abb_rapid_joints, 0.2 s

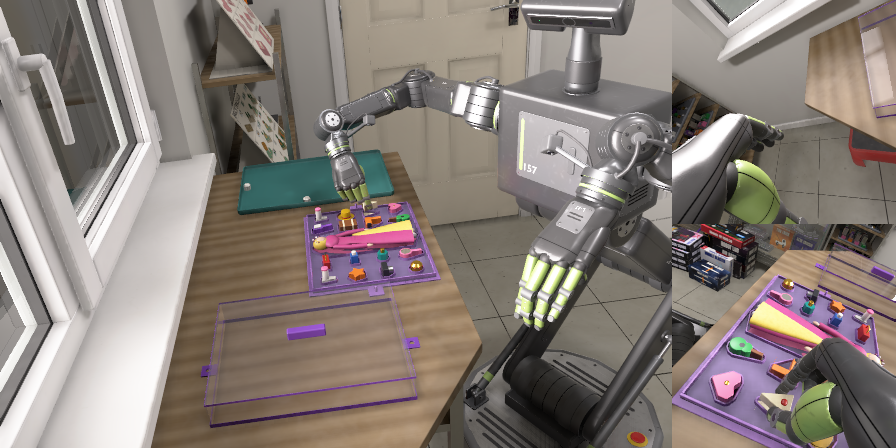R joints 112 107 -117 105 123 -82 -58, 252 -422 41, -27 15 -95, 50 87 0, 5, tips 15 33 124, 16 59 125, 7 46 63, -10 42 56, -22 42 51. L joints 101 68 -72 116 79 -89 47, 453 287 242, 0 0 -100, -100 0 0, 96, tips 15 12 123, 21 -106 124, 4 -106 125, -13 -107 122, -28 -104 102. Torso joints 304. Base. Camera 1033 702 762, -45 -75 -49, -82 56 -11
T_ROB_R: MoveAbsJ [111.7,107.1,-116.6,105.2,122.8,-82.3,-58.4], vmax, fine, tool0;
T_ROB_R: g_MoveTo 4.5;
T_ROB_R: Set_thumb [15.3,32.9,124.4];
T_ROB_R: Set_index [15.9,59.3,125.3];
T_ROB_R: Set_middle [6.7,45.6,62.8];
T_ROB_R: Set_ring [-10.3,41.9,56.3];
T_ROB_R: Set_little [-22.0,41.7,50.9];
T_ROB_L: MoveAbsJ [101.4,67.6,-71.8,116.4,79.1,-89.3,47.3], vmax, fine, tool0;
T_ROB_L: g_MoveTo 96.0;
T_ROB_L: Set_thumb [15.1,12.0,123.1];
T_ROB_L: Set_index [21.1,-105.7,124.2];
T_ROB_L: Set_middle [4.0,-106.2,125.3];
T_ROB_L: Set_ring [-12.5,-106.9,121.5];
T_ROB_L: Set_little [-28.1,-104.4,102.2];
Set_torso [304.1];
Set_base [0.0,0.0,0.0];

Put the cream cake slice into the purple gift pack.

T_ROB_R: MoveAbsJ [111.6,107.0,-116.7,105.0,122.9,-82.2,-58.7], vmax, fine, tool0;
T_ROB_R: g_MoveTo 0.0;
T_ROB_R: Set_thumb [16.9,44.6,121.2];
T_ROB_R: Set_index [17.6,48.3,121.5];
T_ROB_R: Set_middle [6.6,44.7,63.3];
T_ROB_R: Set_ring [-10.5,42.1,56.2];
T_ROB_R: Set_little [-21.6,41.7,50.8];
Set_base [-0.1,-0.1,0.0];
